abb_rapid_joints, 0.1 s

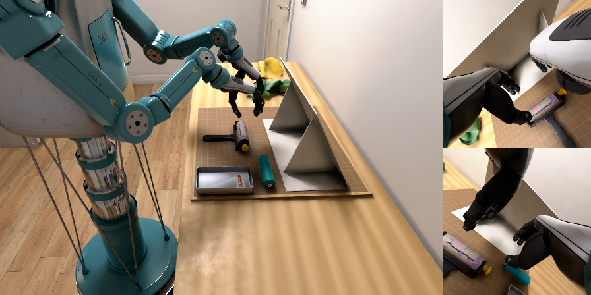R joints 29 -1 -50 90 -19 -78 53, 500 12 172, 20 -1 -98, 98 -2 20, 37, tips 15 21 124, 21 73 125, 4 73 126. L joints 33 11 -33 94 14 -87 34, 505 106 177, -15 -7 -99, -99 3 15, 54, tips 15 -13 125, 21 -81 125, 4 -82 125. Torso joints 443. Camera 368 -809 638, 5 81 -59, 100 -6 0
T_ROB_R: MoveAbsJ [29.1,-1.2,-49.8,90.3,-18.7,-77.8,52.6], vmax, fine, tool0;
T_ROB_R: g_MoveTo 37.2;
T_ROB_R: Set_thumb [14.5,21.0,124.2];
T_ROB_R: Set_index [21.0,72.9,125.3];
T_ROB_R: Set_middle [4.2,73.4,125.6];
T_ROB_L: MoveAbsJ [33.1,11.5,-33.0,93.9,14.2,-87.0,33.9], vmax, fine, tool0;
T_ROB_L: g_MoveTo 53.8;
T_ROB_L: Set_thumb [15.2,-12.7,124.5];
T_ROB_L: Set_index [21.1,-81.2,125.4];
T_ROB_L: Set_middle [4.2,-81.7,125.4];
Set_torso [442.9];

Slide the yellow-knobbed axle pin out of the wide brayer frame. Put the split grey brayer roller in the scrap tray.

T_ROB_R: MoveAbsJ [29.3,-1.1,-49.9,91.6,-18.9,-78.8,52.4], vmax, fine, tool0;
T_ROB_R: g_MoveTo 37.5;
T_ROB_R: Set_thumb [14.7,20.6,124.2];
T_ROB_R: Set_index [21.0,73.2,125.3];
T_ROB_R: Set_middle [4.2,73.6,125.6];
T_ROB_L: MoveAbsJ [33.2,11.3,-32.4,95.4,13.8,-88.2,33.7], vmax, fine, tool0;
T_ROB_L: g_MoveTo 53.9;
T_ROB_L: Set_thumb [15.4,-12.6,124.5];
T_ROB_L: Set_index [21.0,-81.0,125.3];
T_ROB_L: Set_middle [4.2,-81.8,125.3];
Set_torso [418.7];
